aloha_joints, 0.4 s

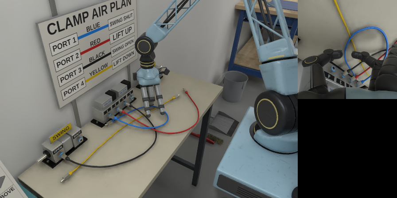R joints 43 36 42 119 -30 42 -119, 597 -69 41, -7 7 -100, -73 67 10, 23, tips 0 -25 157, 30 124 157, 0 21 159, -30 119 162. Torso joints 473. Camera 90 716 726, 44 -68 -58, -84 -54 0
[0.743, 0.624, 0.728, 2.069, -0.523, 0.733, -2.081, 0.15, 0.000, -0.025, 0.157, 0.030, 0.124, 0.157, 0.000, 0.021, 0.159, -0.030, 0.119, 0.162, 0.473]

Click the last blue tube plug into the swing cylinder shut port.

[0.694, 0.669, 0.670, 2.070, -0.551, 0.674, -1.999, 0.09, 0.000, -0.024, 0.158, 0.030, 0.125, 0.157, 0.000, 0.020, 0.159, -0.030, 0.125, 0.157, 0.474]
